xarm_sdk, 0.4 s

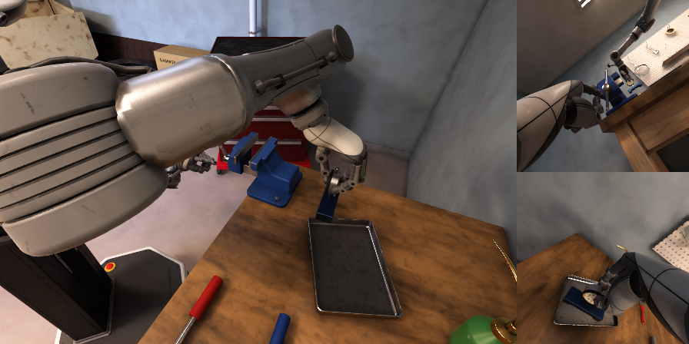R 668 -337 1090, 4 0 -100, 74 -67 3, 10, tips 16 36 134, 24 63 136, 7 63 136, -11 56 131. L 472 93 806, 68 -69 -26, -18 19 -97, 0, tips 27 -85 102, 31 -119 131, 6 -44 70, -11 -41 63. Camera 390 -659 1451, 24 72 -65, 95 -32 1
right.set_servo_cartesian([668.1, -336.5, 1090.3, 178.2, -1.7, 47.6])
right.set_gripper_position(85)
right.move_thumb(16.2, 36.4, 134.0)
right.move_index(24.4, 62.8, 135.8)
right.move_middle(6.9, 63.2, 135.7)
right.move_ring(-11.1, 56.2, 131.1)
left.set_servo_cartesian([472.1, 92.7, 806.0, -104.9, 0.3, -135.5])
left.set_gripper_position(0)
left.move_thumb(27.2, -85.3, 101.9)
left.move_index(30.9, -118.8, 131.5)
left.move_middle(5.9, -43.9, 70.1)
left.move_ring(-10.5, -40.6, 63.3)

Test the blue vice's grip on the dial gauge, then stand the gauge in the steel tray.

right.set_servo_cartesian([694.5, -416.6, 1059.2, 177.8, -2.3, 48.4])
right.set_gripper_position(0)
right.move_thumb(16.7, 60.4, 125.0)
right.move_index(22.2, 47.4, 129.8)
right.move_middle(5.9, 53.6, 131.7)
right.move_ring(-11.1, 56.6, 131.1)
left.set_servo_cartesian([472.0, 92.3, 805.9, -104.9, 0.3, -135.5])
left.move_thumb(27.1, -85.1, 102.0)
left.move_index(30.8, -118.7, 131.5)
left.move_middle(6.3, -43.8, 68.9)
left.move_ring(-10.5, -40.5, 63.5)
